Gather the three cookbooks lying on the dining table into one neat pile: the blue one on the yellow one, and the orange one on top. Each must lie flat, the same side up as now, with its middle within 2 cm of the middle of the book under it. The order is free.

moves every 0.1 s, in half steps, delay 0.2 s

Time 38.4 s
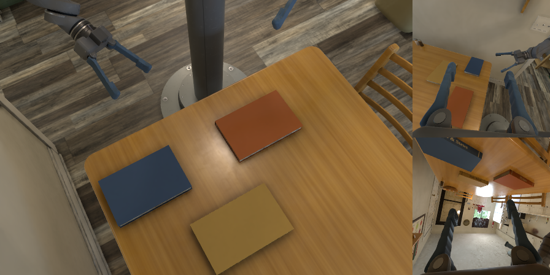C566 R445705385570542442548534581124e349621457 L521654401429540442437500577124e624683467

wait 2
R503502496498498502500
R506504489495494503500
R509508479491490507500
R511512469489486508500e490550496
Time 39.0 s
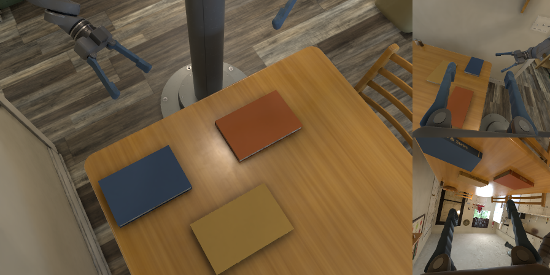C566 R446705385570542442547534581124e349622457 L521654401429540442437500577124e624683467

R515516460484484514500e488566496
R517518448479482517500
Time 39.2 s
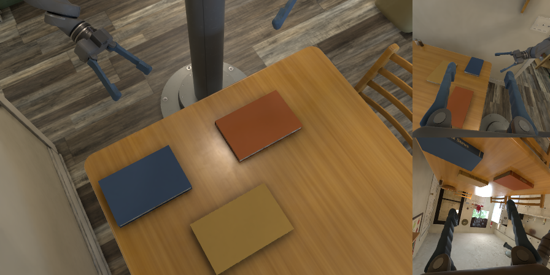C566 R447706383571542443544537582124e349625457 L521654401429540442437500577124e624683467

R516522438476480520500
R515526423474480522500
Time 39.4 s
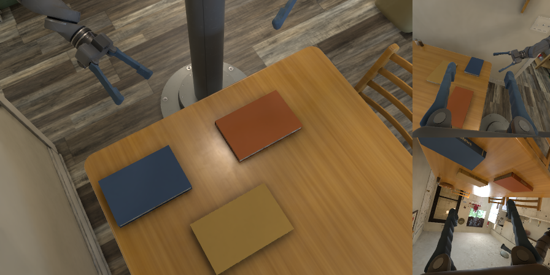C566 R448708379572542444538543582124e347632456 L521654401429540442437500577124e624683467

R513528411471480526500
R511530396471482530500
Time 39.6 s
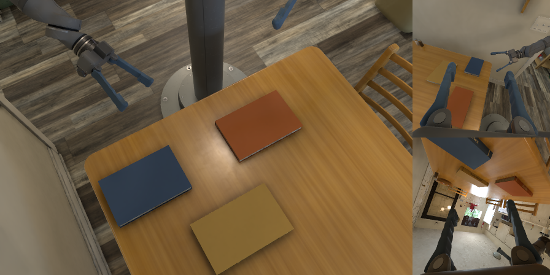C566 R449710374573542446530551581124e347640454 L521654401429540442436500577124e624683467

R509530386470486534500e527624460
R504532375472490536500e541622450
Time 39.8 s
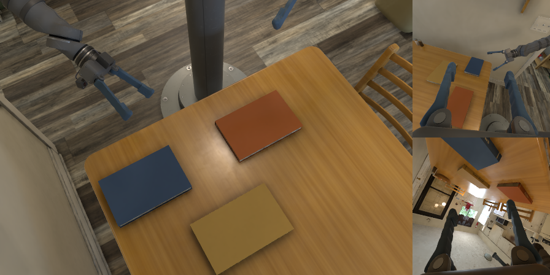C566 R451712366573543447521560577124e348651452 L521654401429540442436500577124e624683467

R502532367473494538500e554620442
R500532364479498541500e567620436
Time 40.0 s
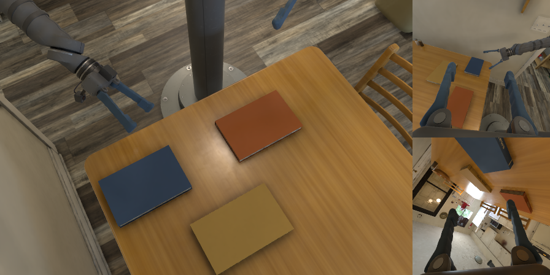C566 R452715357571545446512568573124e351662448 L521654401429540442436500577124e624683467

R500530366483502542500e580614432
R501530370487504540500e591606430
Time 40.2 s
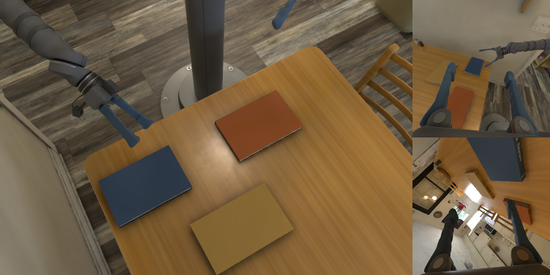C566 R452717349569548445505573569124e353667445 L521654401429540442436500577124e624683467

R504530379492506539500e599594429
R506532391496506538500e607582430
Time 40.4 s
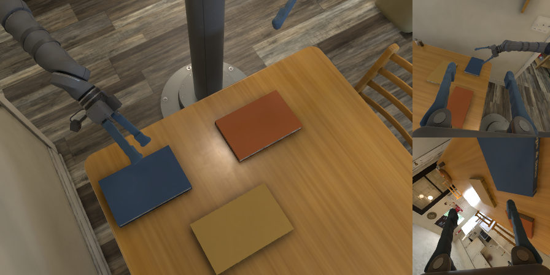C566 R452720335561554442493577564124e363681437 L521654401429540442436500577124e624683467

R510530404500506536500e610570433
R515530421502506535500e612558437
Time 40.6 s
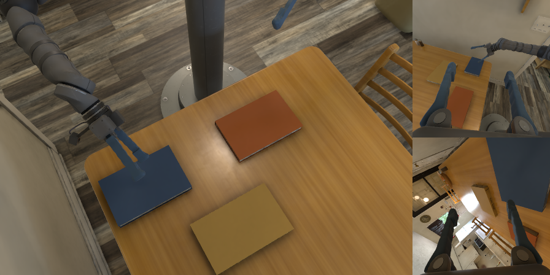C566 R453722327556557441487577562124e368685434 L521654401429540442436500577124e624683467

R519530436507504532500e609546443
R522528451509504530500e604534448
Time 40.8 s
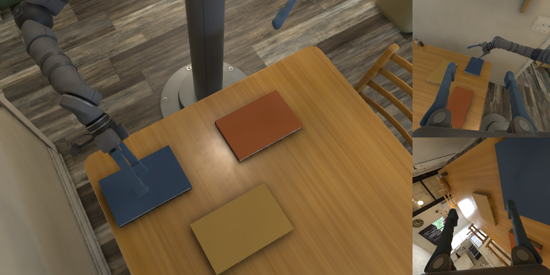C566 R454725316548564440478575562124e381694425 L521654401429540442436500577124e624683467

R524524463510502526500e595524455
R525522474511502522500e585518461
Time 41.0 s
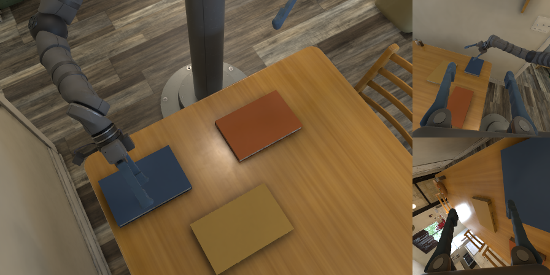C566 R455727311541569441472571564124e390697420 L521654401429540442436500577124e624683467

R523518482509500518500e572512469
R520514489508500515500e556508477
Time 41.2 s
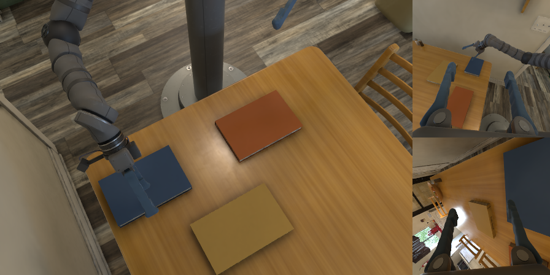C566 R458729308536574443467567566124e398699417 L521654401429540442436500577124e624683467

R515510494506498511500e541504484
hold
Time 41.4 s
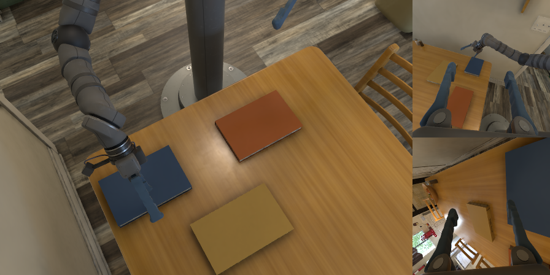C566 R460731307532577446463563568124e403700415 L521654401429540442436500577124e624683467

R504502499501500504500
hold
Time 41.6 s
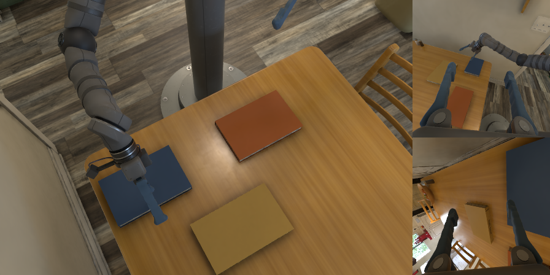C566 R461732306530579447461561569124e406700413 L521654401429540442436500577124e624683467

hold
hold
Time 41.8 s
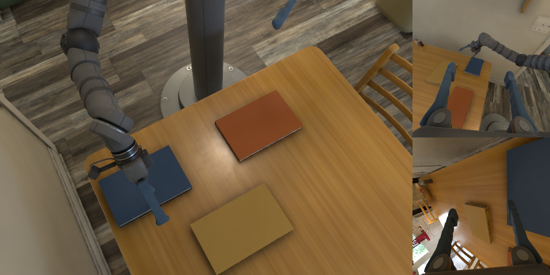C566 R461732306529580447461560569124e406700413 L521654401429540442437500577124e624683467

R500506498499502504460
R499512496499506508460
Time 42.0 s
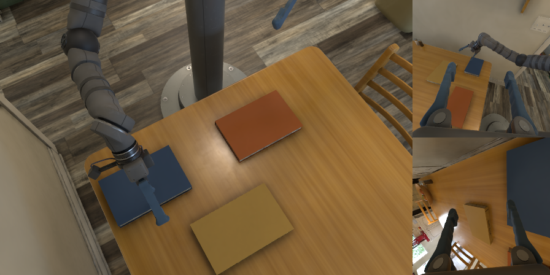C566 R461732306529580447461560569124e406700413 L521654401429540442437500577124e624683467

R499520492500508512460
R498526489499512516500
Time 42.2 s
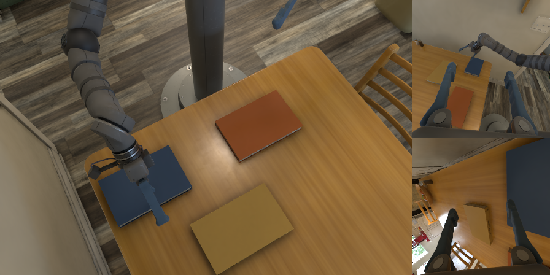C566 R461732306528580447460560570124e407700413 L521654401429540442437500577124e624683467

R498530488497514520460
R498532488496514522472
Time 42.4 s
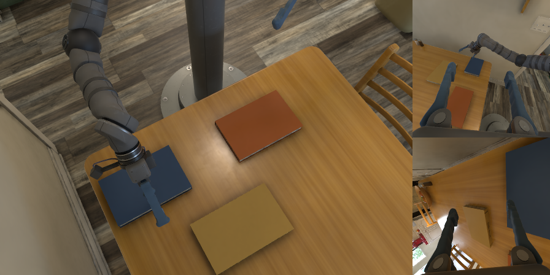C566 R461734305524581446460558571103e409700412 L521654401429540442436500577124e624683467

R500538486496514524500
R503544484496514522500
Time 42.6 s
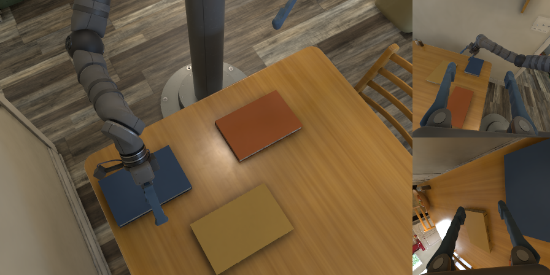C566 R461737304517582445459557572084e411700412 L521654401429540442436500577124e624683467

R505552481497510516500
R507554479
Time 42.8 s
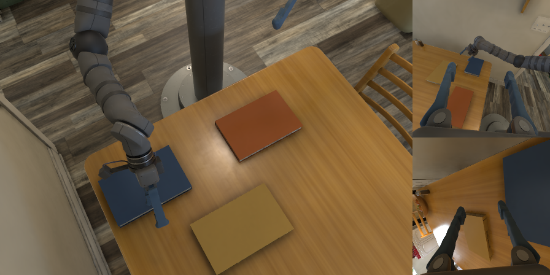C566 R461740303509582444459555573066e415701411 L521654401429540442436500577124e624683467

R509552481499502504500
R509548485
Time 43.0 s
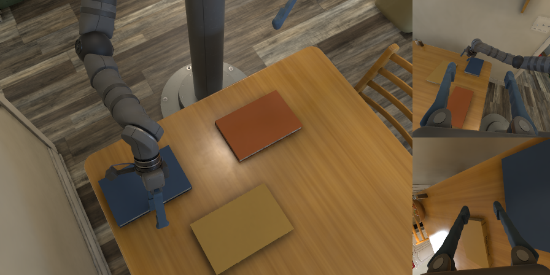C566 R461744301504582443458553574062e418701410 L521654401429540442436500577124e624683467

R506544491
R501536496
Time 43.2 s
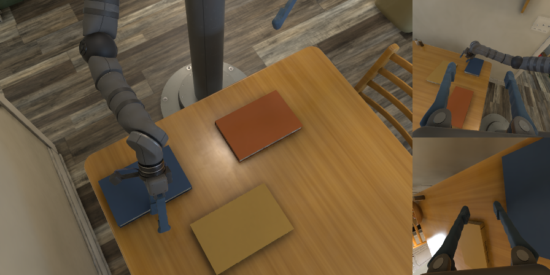C566 R462749300503582443458553574062e421701410 L521654401429540442436500577124e624683467

R500524500
hold
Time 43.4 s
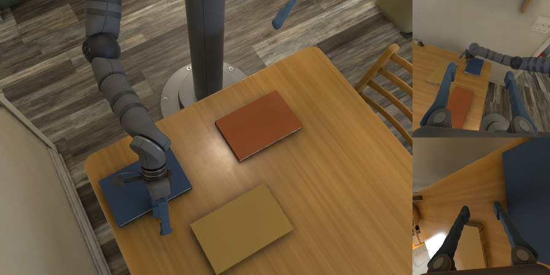C566 R462752299502582443458553574062e421701410 L521654401429540442436500577124e624683467

hold
hold
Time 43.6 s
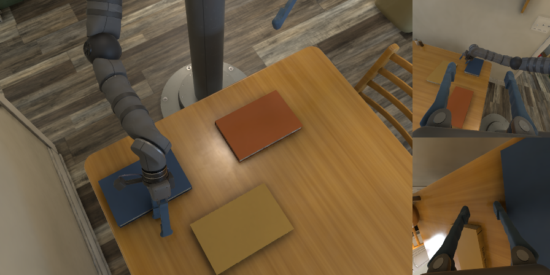C566 R462754299502582443458553574062e422702410 L521654401429540442437500577124e624683467

hold
R491500517
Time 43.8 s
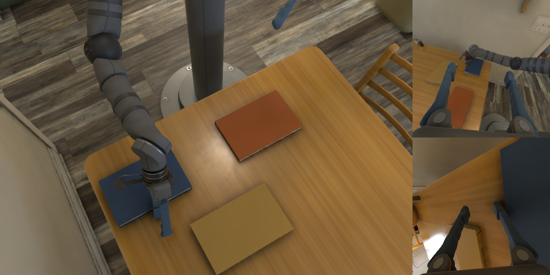C566 R462755299502582443458553574062e422702410 L521654401429540442437500577124e624683467

R478500535498502500500
R461500563492502497500e423536552
R448500583488502496500
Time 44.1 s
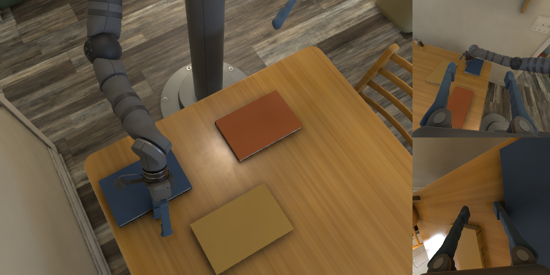C566 R462755300502582443458553574062e419703412 L521654401429540442437500577124e624683467

R439500601485502493500
R435500611485502493500
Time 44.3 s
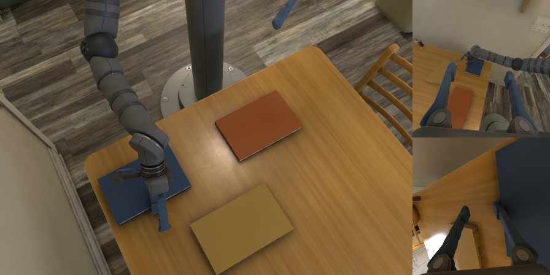C566 R459754305503580441459555573061e412707417 L521654401429540442437500577124e624683467

R435500613485502493500
R436500609485502493500e387510607
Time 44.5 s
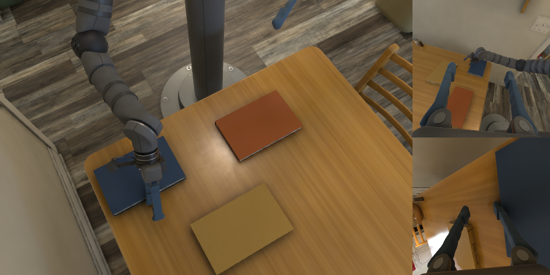C566 R455754311503578438460558571061e407709421 L521654401429539442437500577124e624683467

R444502596487500496500
R455504578490500496500
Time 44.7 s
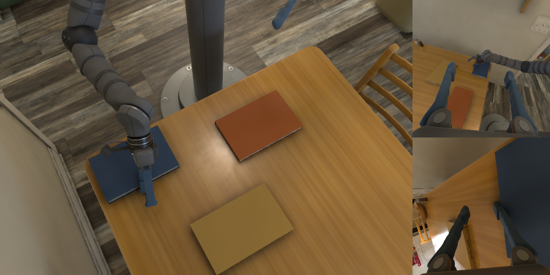C566 R449753323505575434462563568061e393712435 L521654401429539442437500577124e624683467

R472506550494500497500
hold
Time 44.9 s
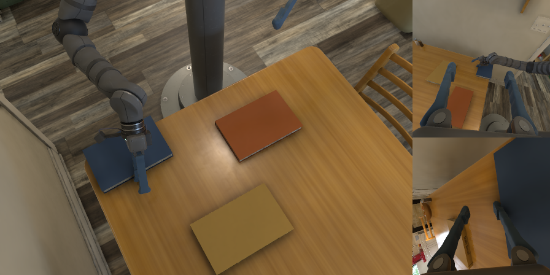C566 R444752331506571430463566565061e386711442 L521654401429539442437500577124e624683467

hold
hold
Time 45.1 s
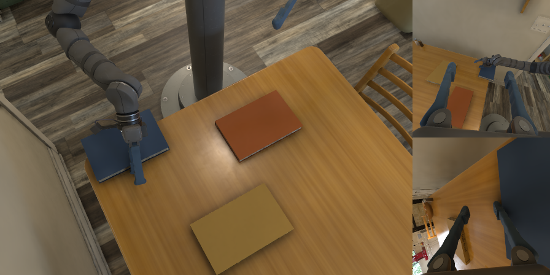C566 R442753334506571430464567565061e384711444 L521654401429539442437500577124e624683467

hold
R495482505494502497500
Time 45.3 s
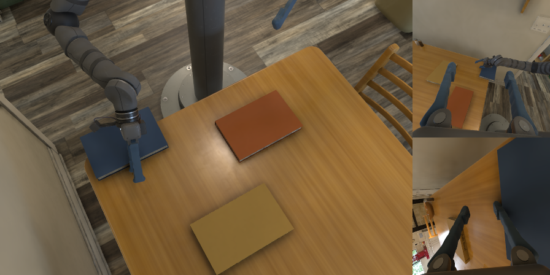C566 R442753335507570429464568564061e383711445 L521654401429540442437500577124e624683467

R490464514487504494500
R478448535478502486500
R468446558473500481500e426472583
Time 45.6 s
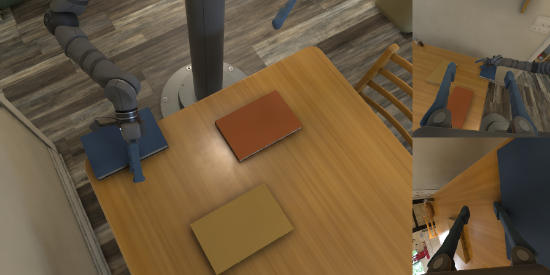C566 R441752336507569428465569563062e382711447 L521654401429540442437500577124e624683467

R456460584471494479500
R451474603471490477500
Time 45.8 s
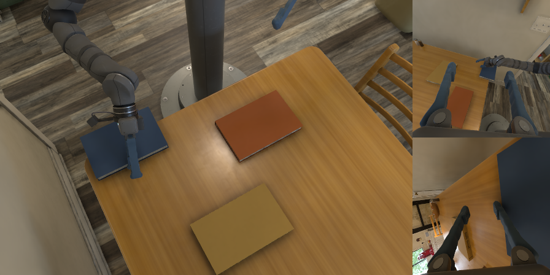C566 R439747339509564424469574559062e376710453 L521654401429540442437500577124e624683467

R447486615471488477500
R446490621471486477500
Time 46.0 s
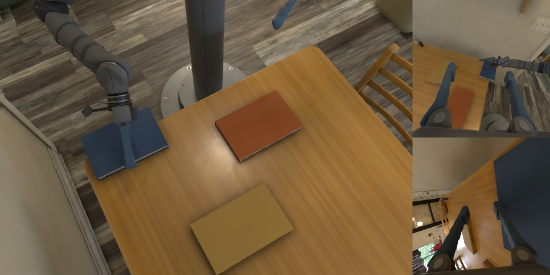C566 R435744346513557419473581552062e368705464 L521654401429540442437500577124e624683467

R443492622471486479500e487478701
R442494622471486479500
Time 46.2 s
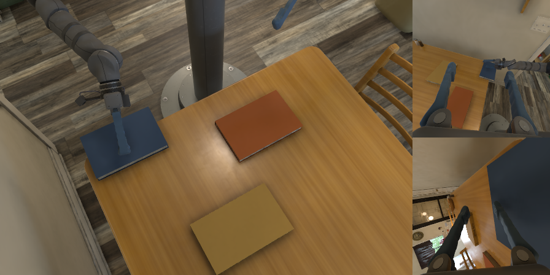C566 R431743356520549415477587545062e363701478 L521654401429539442437500577124e624683467

R438502620469488479500
R440516610467488478500
